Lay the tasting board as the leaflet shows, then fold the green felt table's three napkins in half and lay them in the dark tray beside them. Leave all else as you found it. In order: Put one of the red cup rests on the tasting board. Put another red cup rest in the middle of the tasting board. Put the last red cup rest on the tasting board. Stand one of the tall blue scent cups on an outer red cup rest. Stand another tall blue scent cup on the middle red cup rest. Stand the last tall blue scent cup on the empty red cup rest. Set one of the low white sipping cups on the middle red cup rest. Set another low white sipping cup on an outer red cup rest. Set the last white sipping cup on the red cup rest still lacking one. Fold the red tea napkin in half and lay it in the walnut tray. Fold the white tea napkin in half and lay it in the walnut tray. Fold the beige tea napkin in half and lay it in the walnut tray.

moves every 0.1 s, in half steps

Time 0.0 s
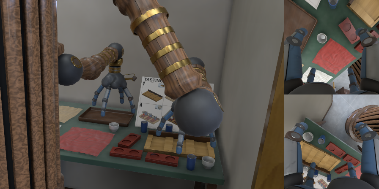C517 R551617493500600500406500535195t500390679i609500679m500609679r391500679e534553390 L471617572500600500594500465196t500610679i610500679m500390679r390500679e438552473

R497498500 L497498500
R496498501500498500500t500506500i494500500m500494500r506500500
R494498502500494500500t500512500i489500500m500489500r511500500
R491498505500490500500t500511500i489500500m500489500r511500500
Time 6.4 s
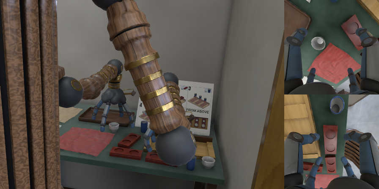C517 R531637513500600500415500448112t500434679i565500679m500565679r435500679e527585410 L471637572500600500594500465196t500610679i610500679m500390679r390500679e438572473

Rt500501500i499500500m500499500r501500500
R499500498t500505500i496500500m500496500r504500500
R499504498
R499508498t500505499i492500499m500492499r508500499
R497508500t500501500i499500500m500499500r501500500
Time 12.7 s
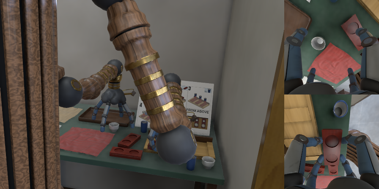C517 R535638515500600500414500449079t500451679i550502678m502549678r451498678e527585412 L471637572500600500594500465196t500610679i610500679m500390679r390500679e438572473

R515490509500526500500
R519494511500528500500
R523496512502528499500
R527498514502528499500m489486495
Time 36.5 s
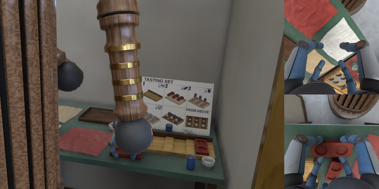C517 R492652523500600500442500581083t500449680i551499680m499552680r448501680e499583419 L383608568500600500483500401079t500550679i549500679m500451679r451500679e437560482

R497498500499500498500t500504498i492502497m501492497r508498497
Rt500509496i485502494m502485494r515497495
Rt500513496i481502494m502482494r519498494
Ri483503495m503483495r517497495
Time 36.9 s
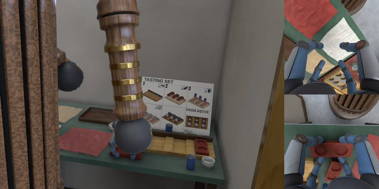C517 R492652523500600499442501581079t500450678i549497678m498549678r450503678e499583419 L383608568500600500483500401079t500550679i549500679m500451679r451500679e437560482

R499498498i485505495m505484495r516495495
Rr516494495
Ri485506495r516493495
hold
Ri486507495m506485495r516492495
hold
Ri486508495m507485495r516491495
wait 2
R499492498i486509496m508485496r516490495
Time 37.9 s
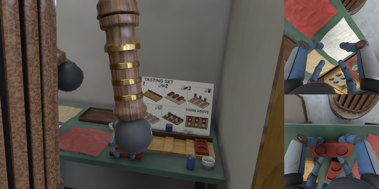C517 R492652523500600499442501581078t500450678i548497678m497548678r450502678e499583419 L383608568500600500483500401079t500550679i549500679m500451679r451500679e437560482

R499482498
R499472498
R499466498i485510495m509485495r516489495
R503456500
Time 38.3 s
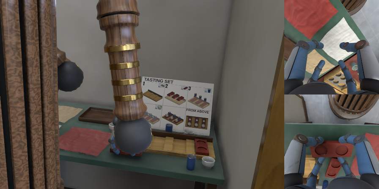C517 R492647523500600499442501581078t500450678i548498678m497548678r450502678e499583419 L383608568500600500483500401079t500550679i549500679m500451679r451500679e437560482

R507454502
R515462506500494500500i485511496m510485495r516488495
R522474508500488500500
R523486507500480500500
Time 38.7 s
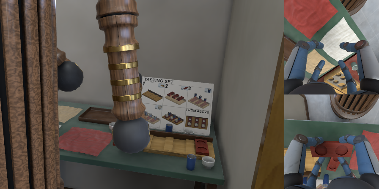C517 R496639524500600500438500579078t500450678i548498678m497548678r450502678e497583421 L383608568500600500483500401079t500550679i549500679m500451679r451500679e437560482

R522492508500474500500i485511495m511485495
R529496510502472499500e504500515
R534498514502472499500e504500517
R538498513500472500500i485512495m512485495
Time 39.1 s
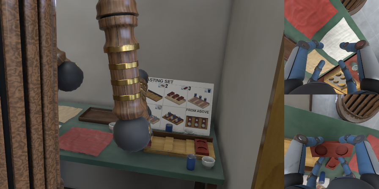C517 R502638527500600500423500564078t500450678i548498678m497548678r450502678e498583424 L383608568500600500483500401079t500550679i549500679m500451679r451500679e437559482

R538498513500472500500
R538498513500474497500
R537498514500474497500
R537498514502472499500
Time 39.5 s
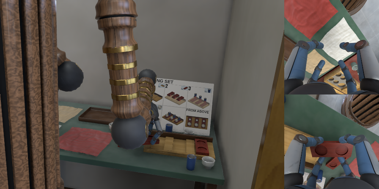C517 R511638530500600499412500547079t500450678i548498678m498549678r450502678e496584428 L383608568500600500483500401079t500550679i549500679m500451679r451500679e437559482

R537496514502472499500
R538498513502472499500
R538498513502472499500
R538498513500474497500
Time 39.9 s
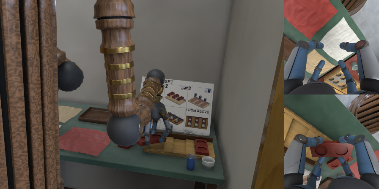C517 R520638533499600500404499526079t500450678i548498678m498549678r450502678e492585434 L383608568500600500483500401079t500550679i549500679m500451679r451500679e437559482

R537496514500474497500
R537496514502472499500
R538498513502472499500
R538498513500472497500
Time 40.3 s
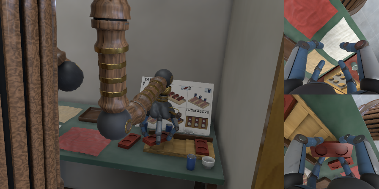C517 R529638536499600501400499506079t500450678i548498678m498549678r450502678e482585445 L383608568500600500483500401079t500550679i549500679m500451679r451500679e437559482

R536498512500472497500e447492571
R537496514500472497500
R537496514500474497500
R540496514500474497500
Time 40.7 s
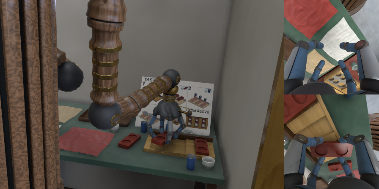C517 R537638540499600500401499484079t500450678i548498678m498549678r450502678e474583459 L383608568500600500483500401079t500550679i549500679m500451679r451500679e437560482

R540496514500472497500
R540496514500472497500
R538496513500472497500
R537496511502472499500
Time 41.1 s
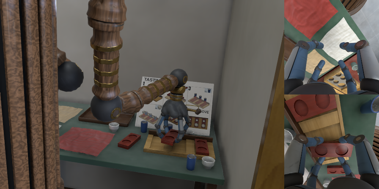C517 R546638543499600500407499463079t500450678i548498678m498549678r450502678e474580469 L383608568500600500483500401079t500550679i549500679m500451679r451500679e437560482

R534496511502472499500
R527498509502474499500
R519498508502474499500e517494512
R521500507500482497500e528498503
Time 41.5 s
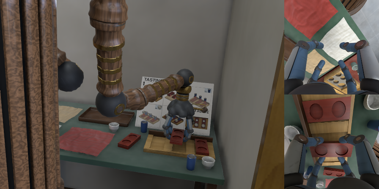C517 R553638546499600500417499445079t500450678i548498678m498549678r450502678e478578474 L383608568500600500483500401079t500550679i549500679m500451679r451500679e437559482

R523504507e533500499
R515508503502498499500
R504510502
R498506501
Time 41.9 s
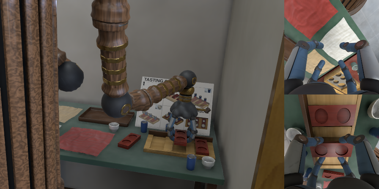C517 R557641547500600500419500442079t500450678i548498678m498549678r450502678e482579473 L383608568500600500483500401079t500550679i549500679m500451679r451500679e437560482

hold
hold
hold
R497500497
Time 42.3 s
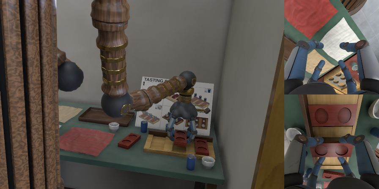C517 R557641547500600501419500442079t500450678i548498678m498549678r450502678e482579473 L383608568500600500483500401079t500550679i549500679m500451679r451500679e437560482

hold
R497504497
R499506496500502500500
R499508496
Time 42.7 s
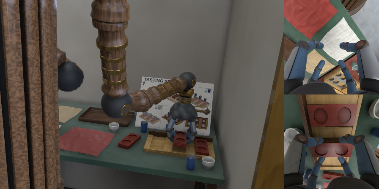C517 R557642546500600500418500442079t500450678i548498678m498549678r450502678e482579473 L383608568500600500483500401079t500550679i549500679m500451679r451500679e437560482

R497510497
R497510497
R497510497
R497512500
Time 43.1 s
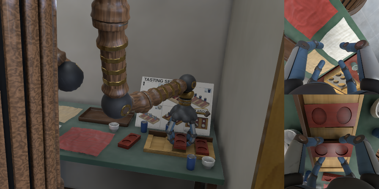C517 R557645546500600500418500443079t500450678i548498678m498549678r450502678e482579472 L383608568500600500483500401079t500550679i549500679m500451679r451500679e437560482

R497512500
R499508498500500500500
R499506498
R497504500
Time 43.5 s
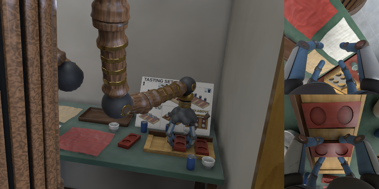C517 R557648546500600500418500443079t500450678i548498678m498549678r450502678e483579472 L383608568500600500483500401079t500550679i549500679m500451679r451500679e437560482

R496502498
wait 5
R499498498t499506499i492504498m504492498r508496498
Rt500499500i499500500m500499500r501500500
Ri501500500m500501500r499500500
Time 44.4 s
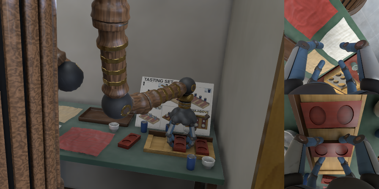C517 R557648546500600500418500443081t500449679i549497679m496549679r449503678e483579472 L383608568500600500483500401079t500550679i549500679m500451679r451500679e437560482

Rt500498500i502501500m501502500r499499500
Rt500498500i503501500m501502500r498499500
Rt500498500i503501500m501503500r498499500
Rt500491500i512502500m502510500r491498500
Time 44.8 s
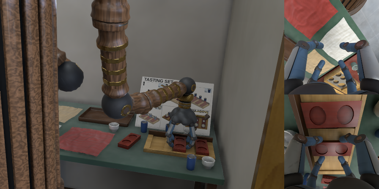C517 R557648546500600500418500443086t500446679i552497678m497552679r447503679e483579472 L383608568500600500483500401079t500550679i549500679m500451679r451500679e437560482

Rt500490500i514503500m503513500r490498500
Rt500494500i512503500m503509500r493498500
Rm501503500
Ri500500501
Ri498500500
hold
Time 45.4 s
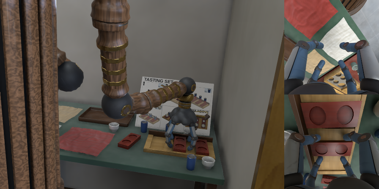C517 R557648546500600500418500443104t500439679i563500679m500562679r439500679e483579472 L383608568500600500483500401079t500550679i549500679m500451679r451500679e437560482

Ri497500500
Ri498500500
hold
hold
Ri499499500
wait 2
R497490500
R497478500
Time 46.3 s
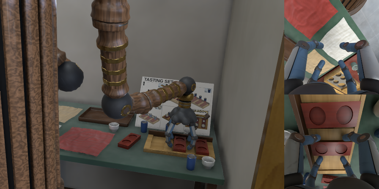C517 R557647546500600500418500443103t500439679i561500679m500562679r439500679e483579472 L383608568500600500483500401079t500550679i549500679m500451679r451500679e437560482

R497464500i501500500
R493456501
R474456503500502500500
R454464503500506500500
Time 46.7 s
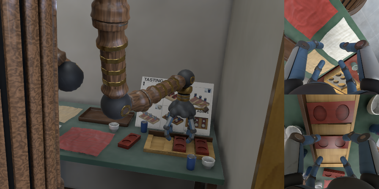C517 R553638547500600501417501444103t500439679i562500679m500562679r439500679e482579471 L383608568500600500483500401079t500550679i549500679m500451679r451500679e437560482

R441478506498508501500
R435492508498508501500
R432500508500506500500e481506482
R431500509500506500500
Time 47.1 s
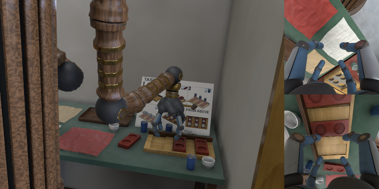C517 R539637549501600500414501448103t500439679i562500679m500562679r439500679e478581466 L383608568500600500483500401079t500550679i549500679m500451679r451500679e437560482

R429498508498508501500
R432498508498508501500
R432498508501508502500
R432498508501508502500
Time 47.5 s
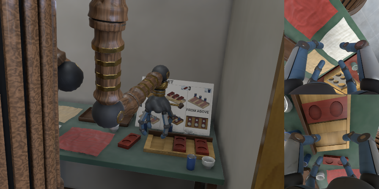C517 R525637551501600500411501454103t500439679i562500679m500562679r439500679e476583460 L383608568500600500483500401079t500550679i549500679m500451679r451500679e437560482

R432498508498508501500
R432500508498506501500
R432500508501506502500
R432498508501508502500
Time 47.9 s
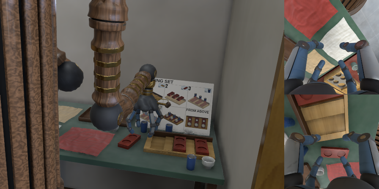C517 R510637553500600500409500459103t500439679i562500679m500562679r439500679e476584456 L383608568500600500483500401079t500550679i549500679m500451679r451500679e437560482

R432498508500508500500
R433500510498508501500
R439504508500506503500
R453508505501504502500
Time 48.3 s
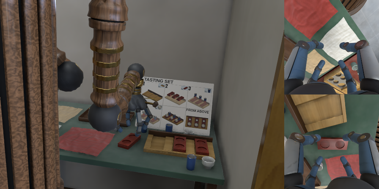C517 R497638554500600500407500464103t500439679i562500679m500562679r439500679e475584454 L383608568500600500483500401079t500550679i549500679m500451679r451500679e437560482

R473514501500502500500
R492518499
hold
hold
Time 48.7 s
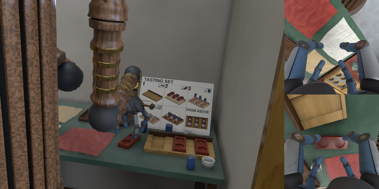C517 R494640555500600500406500465103t500439679i562500679m500562679r439500679e475584454 L383608568500600500483500401079t500550679i549500679m500451679r451500679e437560482

hold
hold
R499500498
R500500497
hold
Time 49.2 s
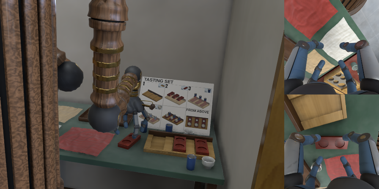C517 R495640555500600500407500465103t500439679i562500679m500562679r439500679e475584453 L383608568501600500483500401079t500550679i549500679m500451679r451500679e437560482

hold
hold
R499502498
R499506498
R499512498
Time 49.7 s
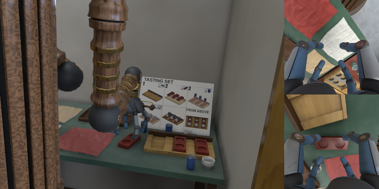C517 R495642555500600500407500465103t500439679i562500679m500562679r439500679e475584453 L383608568500600500483500401079t500550679i549500679m500451679r451500679e437560482

R499516498
R500520500
R499524498
R499524498501502502500
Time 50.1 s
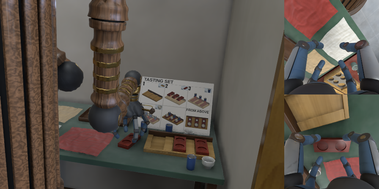C517 R495647555500600499406500465103t500439679i562500679m500562679r439500679e475584453 L383608568500600500483500401079t500550679i549500679m500451679r451500679e437560482

R499524498
R500522497
R499518498502500499500
R499512498
